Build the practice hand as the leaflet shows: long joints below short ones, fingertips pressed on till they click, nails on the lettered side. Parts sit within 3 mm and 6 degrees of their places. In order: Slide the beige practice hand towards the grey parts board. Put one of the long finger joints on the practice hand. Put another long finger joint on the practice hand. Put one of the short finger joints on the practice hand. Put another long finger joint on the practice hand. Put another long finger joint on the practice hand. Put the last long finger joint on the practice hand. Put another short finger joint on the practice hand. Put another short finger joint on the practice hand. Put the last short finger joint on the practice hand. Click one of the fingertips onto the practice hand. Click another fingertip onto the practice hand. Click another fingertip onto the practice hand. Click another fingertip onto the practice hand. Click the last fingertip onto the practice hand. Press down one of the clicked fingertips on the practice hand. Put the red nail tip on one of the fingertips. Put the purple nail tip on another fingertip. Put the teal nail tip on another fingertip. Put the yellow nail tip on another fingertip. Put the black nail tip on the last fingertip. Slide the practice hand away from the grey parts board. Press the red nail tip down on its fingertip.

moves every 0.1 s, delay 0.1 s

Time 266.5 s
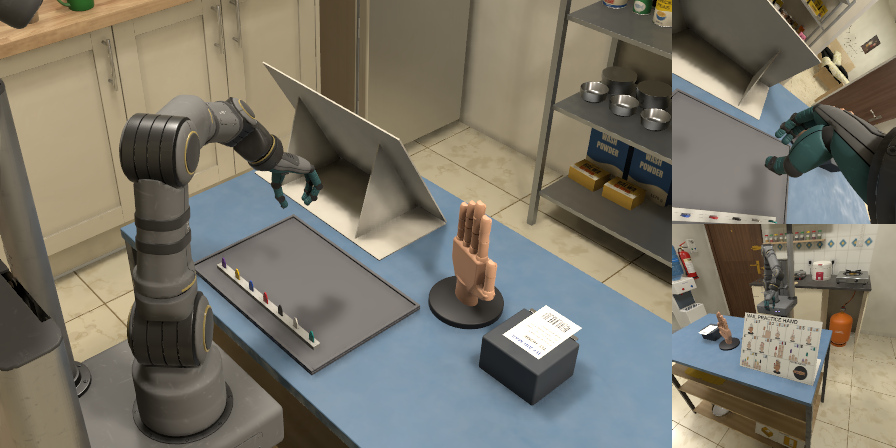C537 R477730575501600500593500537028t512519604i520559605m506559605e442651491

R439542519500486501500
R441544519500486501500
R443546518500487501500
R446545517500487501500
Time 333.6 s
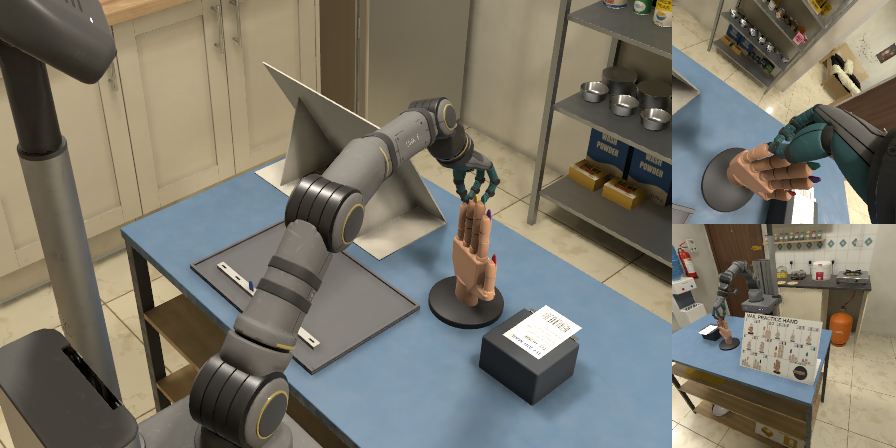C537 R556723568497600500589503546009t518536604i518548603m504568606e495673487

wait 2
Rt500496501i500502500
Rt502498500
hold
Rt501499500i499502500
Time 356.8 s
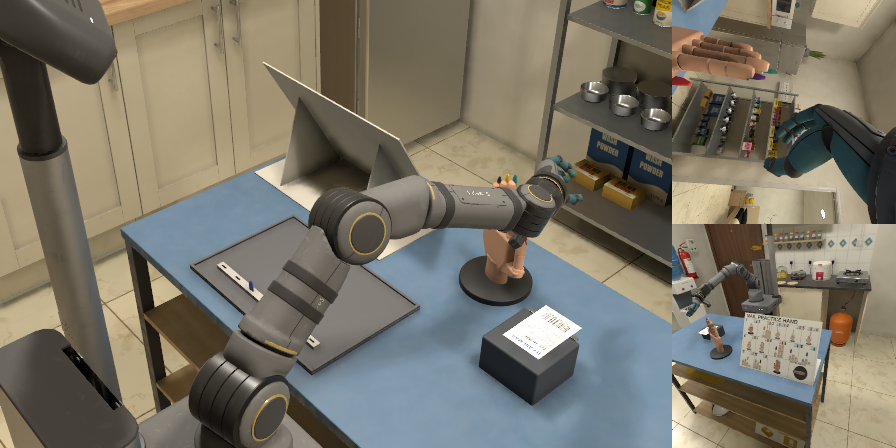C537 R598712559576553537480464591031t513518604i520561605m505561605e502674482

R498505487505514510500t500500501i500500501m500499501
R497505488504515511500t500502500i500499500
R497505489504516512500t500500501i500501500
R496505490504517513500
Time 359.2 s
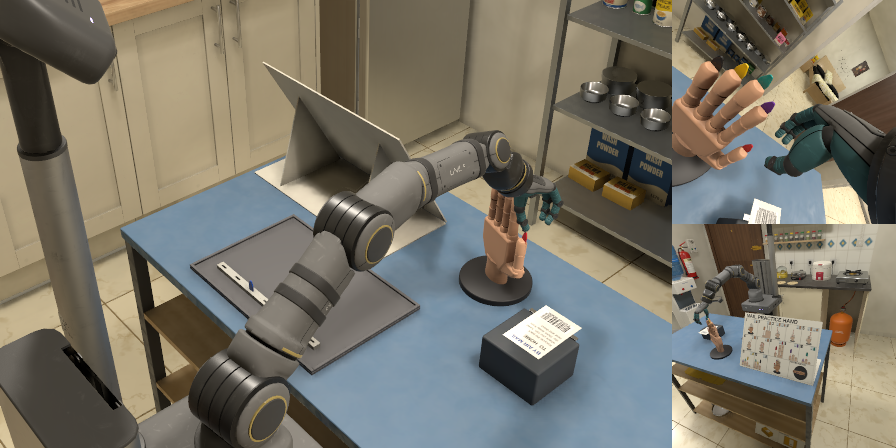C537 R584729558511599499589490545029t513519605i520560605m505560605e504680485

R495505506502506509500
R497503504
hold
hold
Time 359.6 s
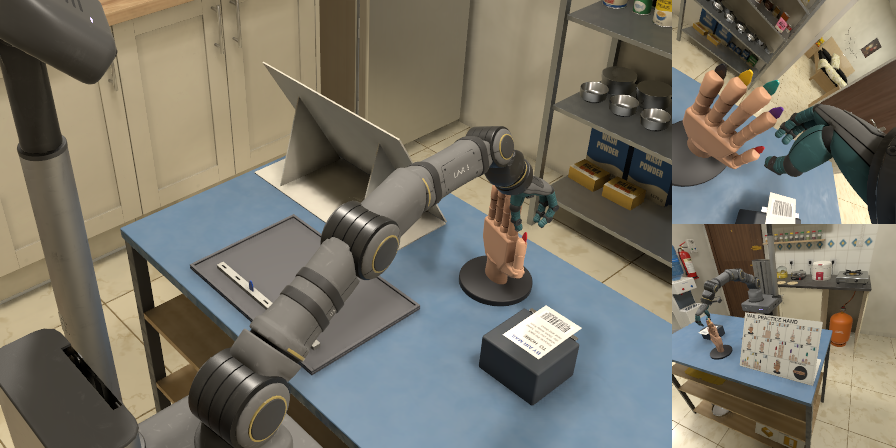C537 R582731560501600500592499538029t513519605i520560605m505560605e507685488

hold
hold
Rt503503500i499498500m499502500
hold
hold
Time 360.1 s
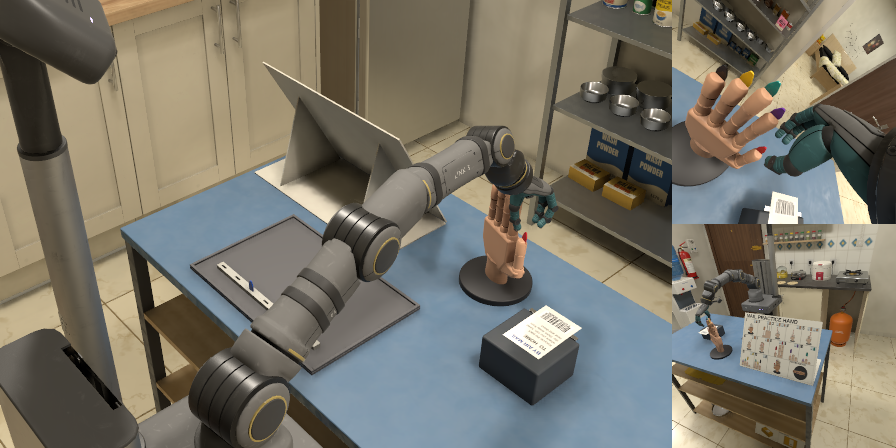C537 R581731560500600500593500538028t514520605i520559605m505561605e507686488

Ri499498500m499502500
R500500499m499502500
Ri499499500
Rm500502500
Rm500502500
Rm500502500
Rm500502500
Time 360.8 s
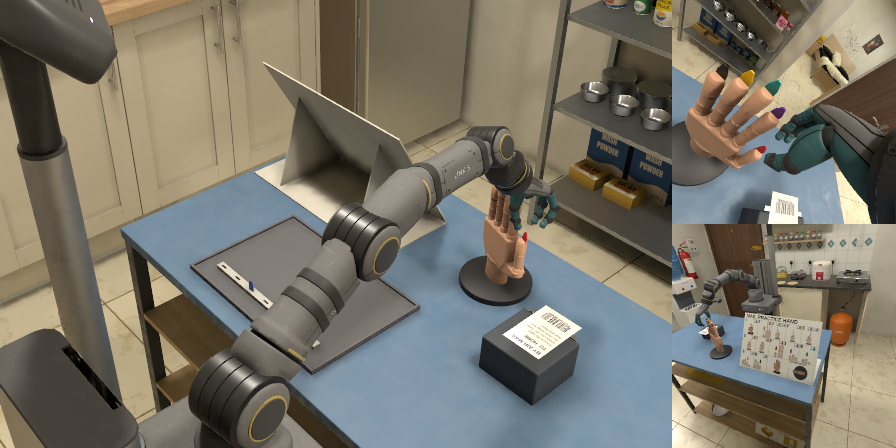C537 R581731560500600500593499538027t515521605i518557605m504565605e507686488

Rm500502500
Rm500502500
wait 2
R500503500
R499507500
R499511500
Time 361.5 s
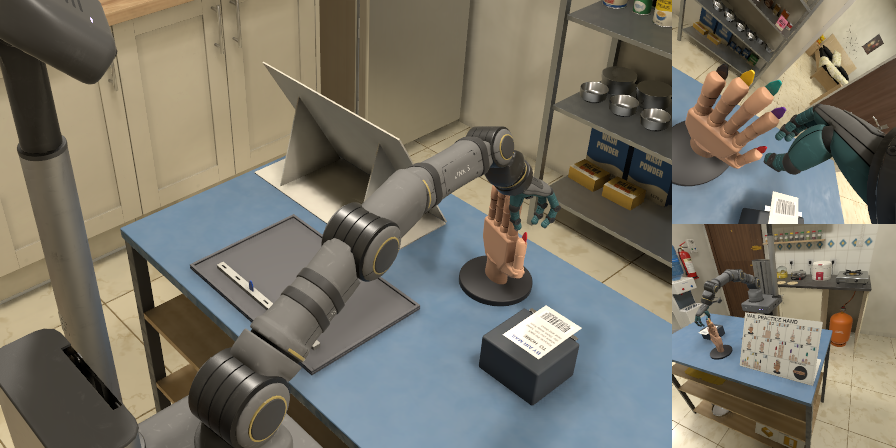C537 R581731560500600500593499538028t515521605i518557605m503567605e507686488

R500513500
R500512500
R500511500
R500509499
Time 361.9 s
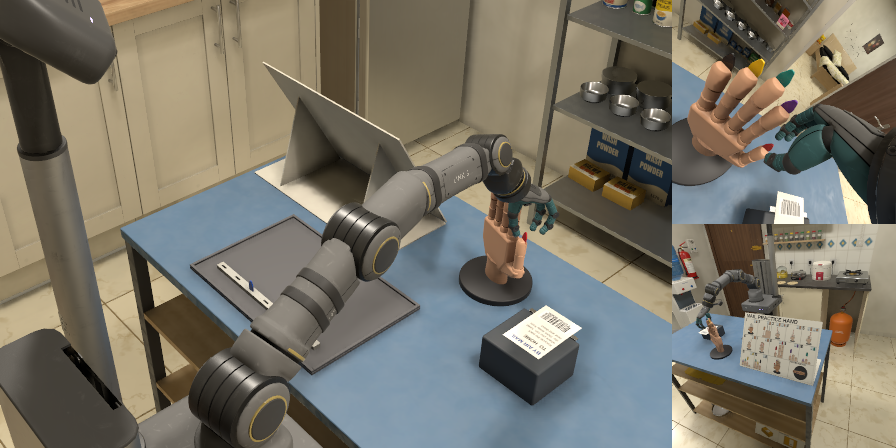C537 R581735560500600500593500538028t515521605i518557605m503567605e507686488

R500506499
hold
hold
hold
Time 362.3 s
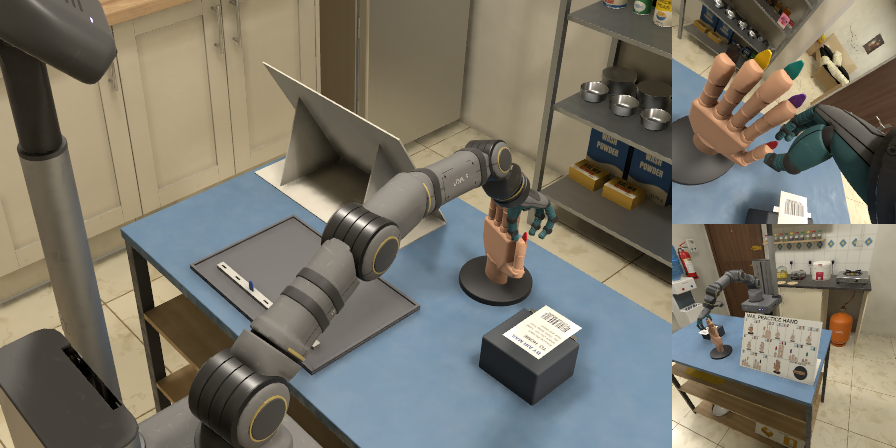C537 R581737560500600500593500538028t515521605i518557605m503567605e506686488

R501500500
hold
hold
hold
Rt502503500i500498500
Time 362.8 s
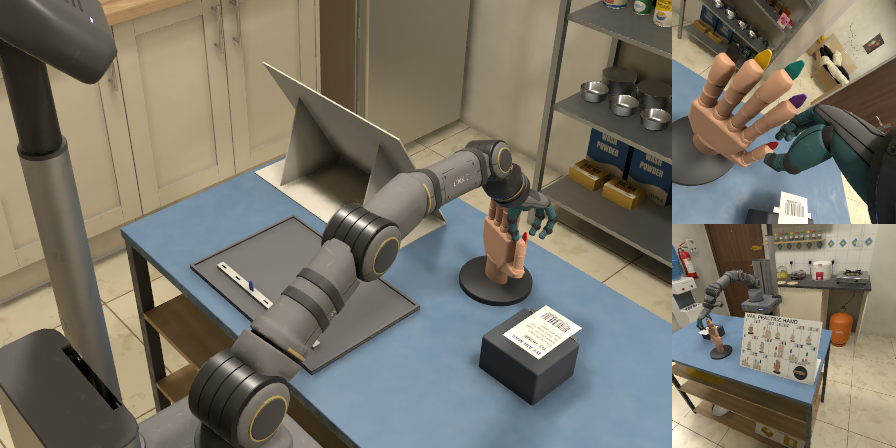C537 R581738560500600500593499538028t515521605i518557605m503567605e507686488

Rt501504500i501496499
Rt501504500
Rt500504500i500496499
Rt500505499i500497499
Rt500505499i499497499
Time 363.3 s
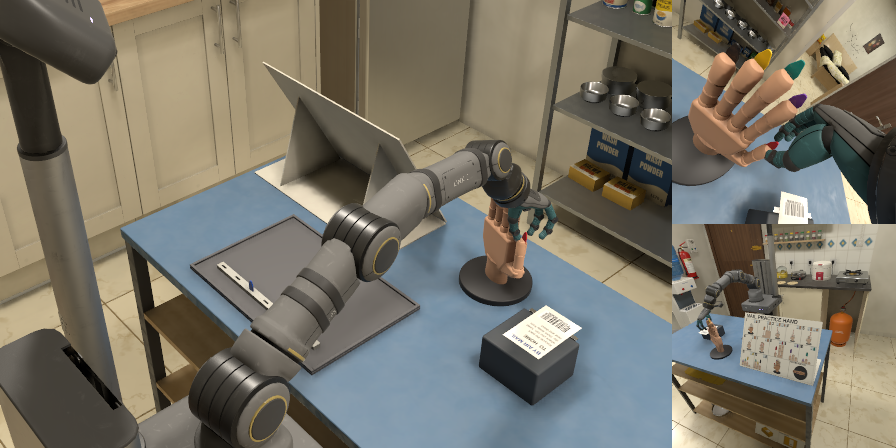C537 R581738560500600500593500538022t517526605i519553604m503567605e507686488

Rt501505499i500497499
Ri500497499
Rt501503500i500497499
Rt501503500i500497499
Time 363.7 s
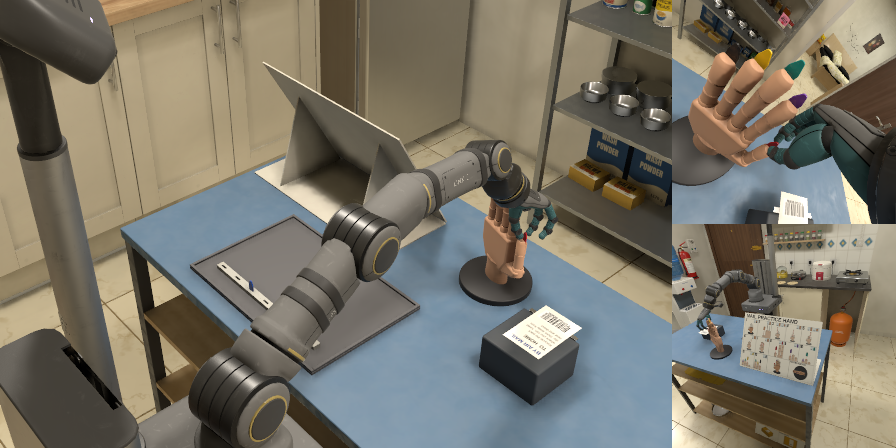C537 R581738560500600500593500538015t517531604i518549603m503567605e507686488

Rt500503500
Rt500504499i499498499
Rt501505499
hold
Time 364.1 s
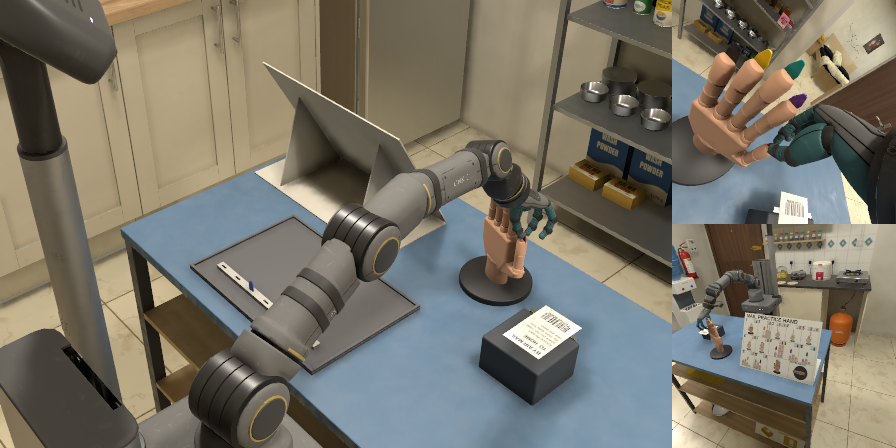C537 R581738560500600500593500538011t518534604i518547603m503567605e507686488

Rt502498500i500502500
Rt502499500i499502500
hold
Rt500498500i500502500
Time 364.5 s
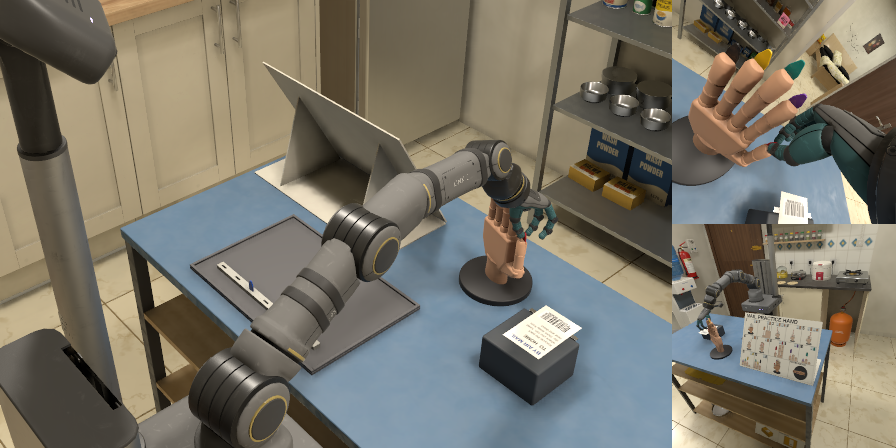C537 R581738560500600500593500538012t519534604i518548602m503567605e507686488

Rt499498500i500502500
Rt498497500i501503501
Rt498497500i500503501
Rt498496501i500503501
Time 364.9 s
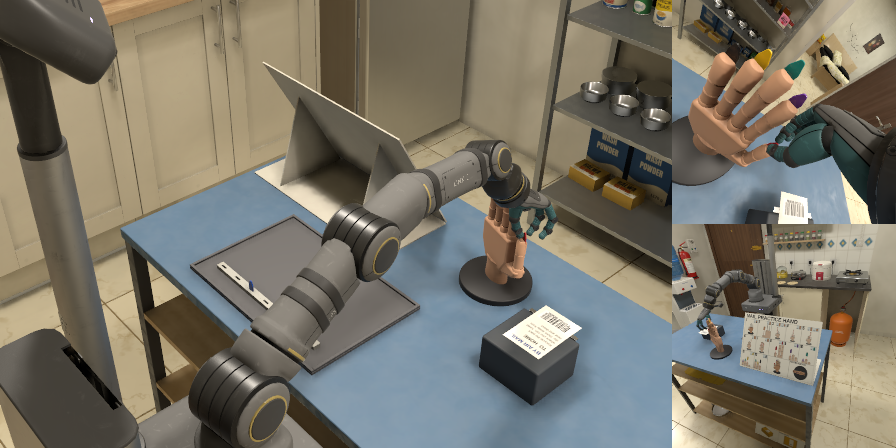C537 R581738560500600500593500538015t519532604i517551603m503567605e507686488

Rt499496501i500503501
Rt499496501
hold
Rt499497500
hold
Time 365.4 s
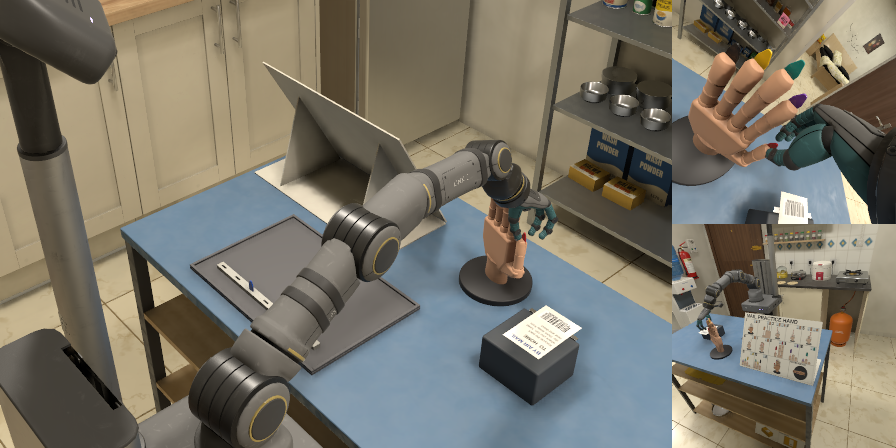C537 R581738560500600500593500538022t517526605i517554604m503567605e507686488

Rt500497500
Rt500497500
R500499499t496492500i503507501m502494500
R500496499t496487500i503513501m502500500
R500491499i502512501
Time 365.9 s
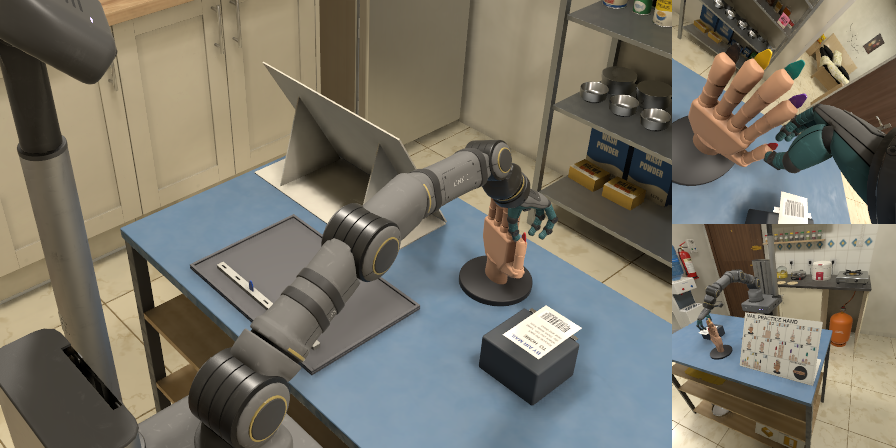C537 R581738560500600500593500538027t516522605i518556604m504566605e507686488

R500485499
R501480498500501500500
R505477493502502500500
R508477486503504501500
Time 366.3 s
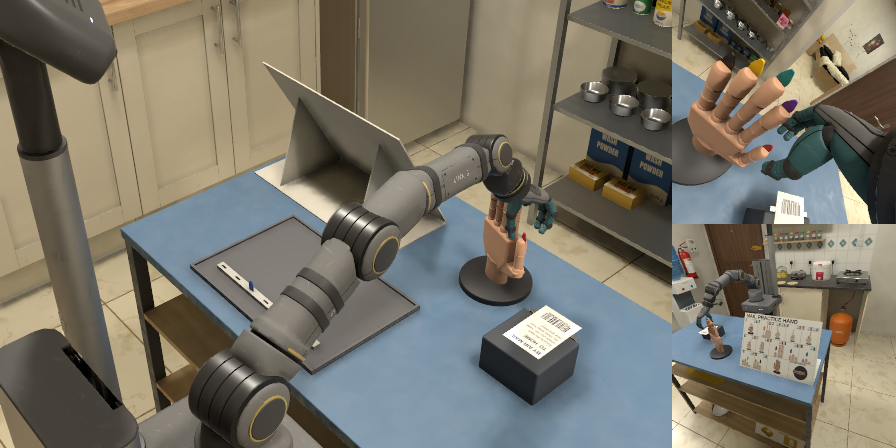C537 R581734560500600500593499538044t513511605i520567605m505567606e506685488

R513476477504506501500
R517476471505507501500
R517478471505507500500
R516481474504507500500
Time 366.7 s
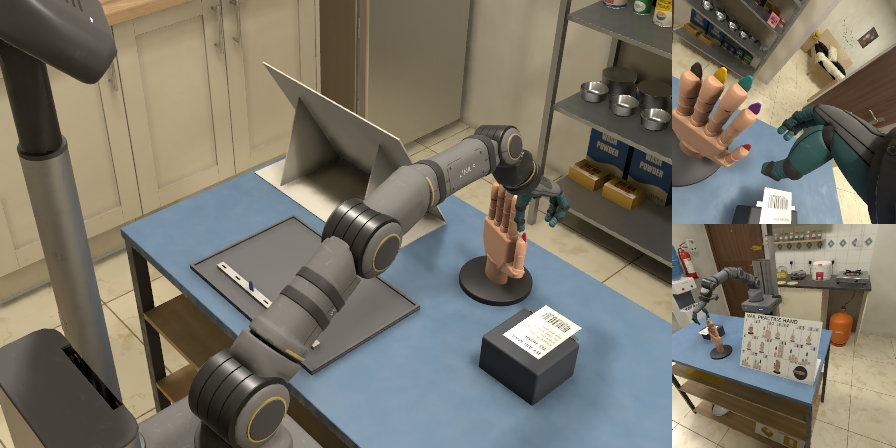C537 R585727555500600504595499533044t513511605i520568605m505567606e507681484

R512486480503505500500
R509490486502504501500
R505494492
R502497496
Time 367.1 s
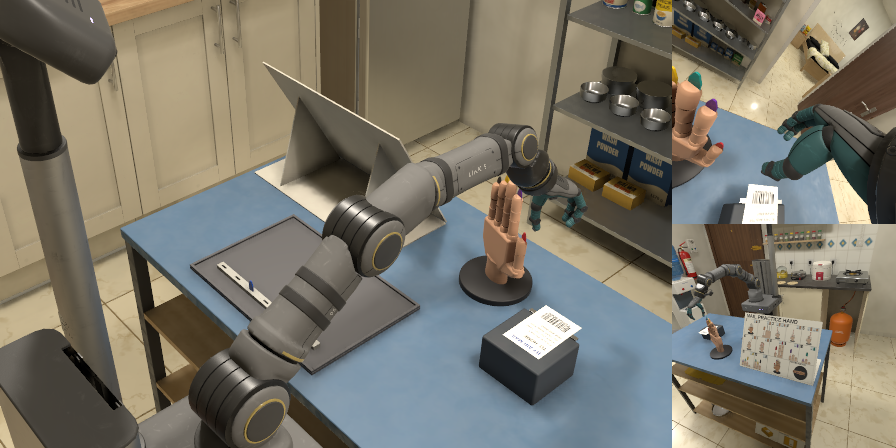C537 R589722548500600508596498527044t513511605i520568605m505567606e507677480

hold
hold
hold
hold
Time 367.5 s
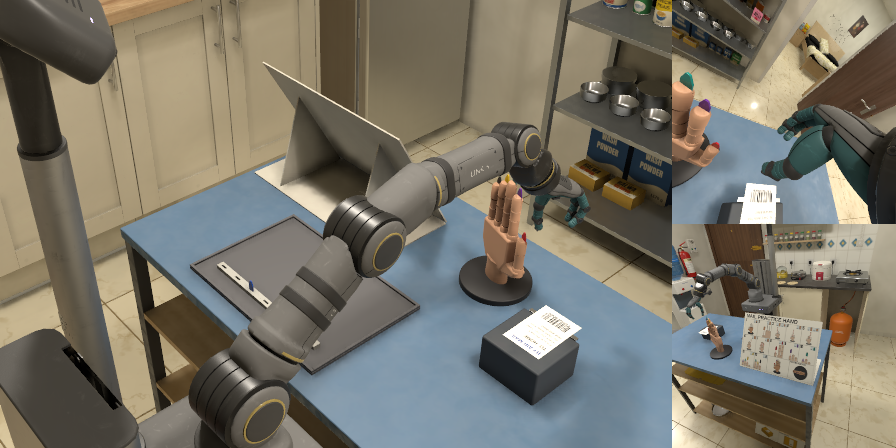C537 R589721547499600509597498526044t513511605i520568605m505567606e507677480

hold
hold
hold
hold
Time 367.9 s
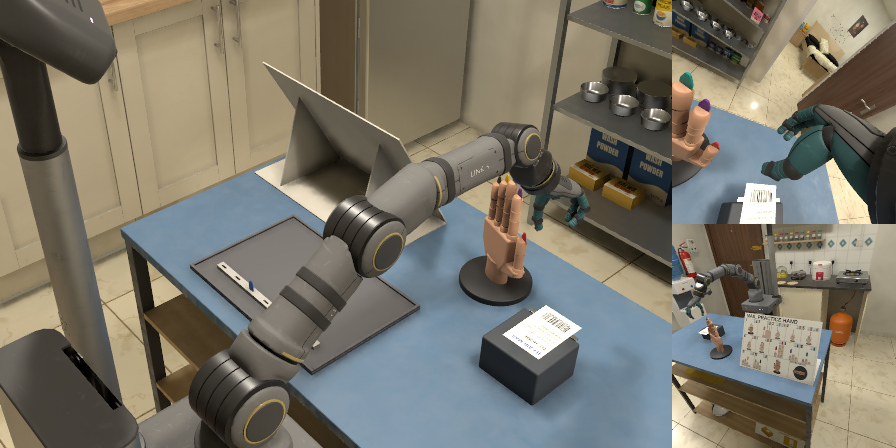C537 R589721547499600509597498526044t513511605i520568605m505567606e507677480

hold
hold
hold
hold
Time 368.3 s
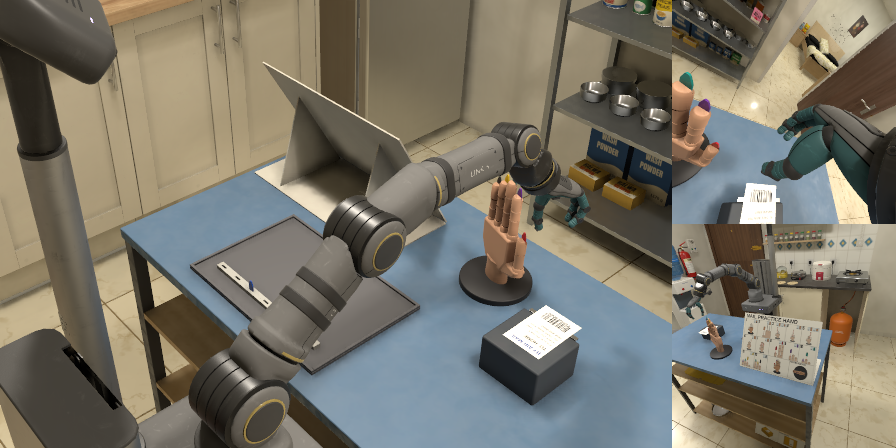C537 R589721547499600509597498526044t513511605i520568605m505567606e507677480

done
